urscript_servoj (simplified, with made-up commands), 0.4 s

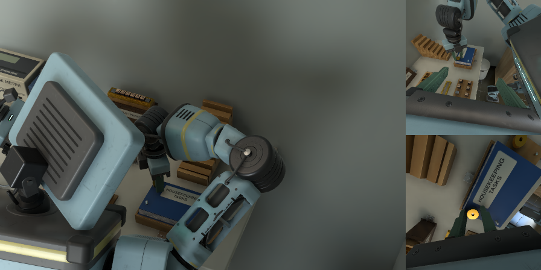R joints -18 142 60 116 -65 74 129, 454 -171 74, -1 -1 -100, -88 -48 1, 31. L joints 104 34 -26 129 -71 83 -7, 365 61 255, -2 -84 -55, -98 11 -14, 110. Torso joints 284. Base. Camera -530 -492 1295, 69 14 -71, 20 -98 0
right: servoj([-0.3188, 2.4865, 1.0528, 2.0265, -1.1408, 1.2993, 2.2441])
right: rq_move(183)
left: servoj([1.8199, 0.5875, -0.4619, 2.2482, -1.2478, 1.4546, -0.1176])
left: rq_move(0)
set_torso([0.284])
set_base([0.000, 0.000, 0.0000])

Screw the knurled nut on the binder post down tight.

right: servoj([-0.4089, 2.4540, 1.1629, 2.0253, -1.1951, 1.3785, 1.3669])
left: servoj([1.8178, 0.5882, -0.4617, 2.2491, -1.2481, 1.4541, -0.1186])
set_base([0.000, 0.000, 0.0002])
